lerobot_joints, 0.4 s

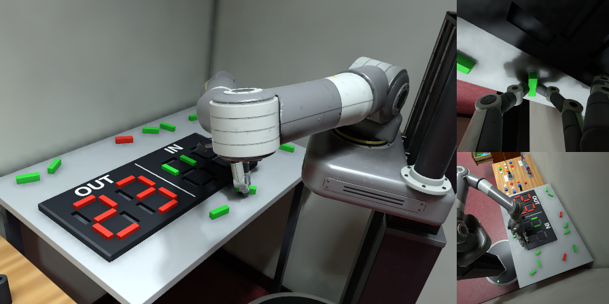R joints -64 87 -74 138 52 92 -15, 310 -54 830, -33 -11 -94, 15 -99 6, 11, tips 0 -19 175, 30 116 164, 0 15 177, -30 119 161. Torso joints 792. Camera 154 883 1439, 20 -86 -48, -95 -28 11
{"j1.pos": -64.4, "j2.pos": 87.2, "j3.pos": -73.6, "j4.pos": 138.1, "j5.pos": 52.5, "j6.pos": 91.9, "j7.pos": -15.4, "grip.pos": 7, "thumb_x.pos": 0.0, "thumb_y.pos": -18.6, "thumb_z.pos": 175.4, "index_x.pos": 30.3, "index_y.pos": 116.5, "index_z.pos": 164.1, "middle_x.pos": 0.0, "middle_y.pos": 15.3, "middle_z.pos": 177.4, "ring_x.pos": -30.3, "ring_y.pos": 119.5, "ring_z.pos": 161.4, "t1.pos": 792.3}

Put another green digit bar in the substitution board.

{"j1.pos": -63.3, "j2.pos": 84.7, "j3.pos": -77.4, "j4.pos": 137.1, "j5.pos": 46.5, "j6.pos": 93.9, "j7.pos": -14.4, "grip.pos": 0, "thumb_x.pos": 0.0, "thumb_y.pos": -8.4, "thumb_z.pos": 171.2, "index_x.pos": 30.3, "index_y.pos": 105.2, "index_z.pos": 172.2, "middle_x.pos": 0.0, "middle_y.pos": -1.3, "middle_z.pos": 170.5, "ring_x.pos": -30.3, "ring_y.pos": 107.3, "ring_z.pos": 169.4, "t1.pos": 795.6}
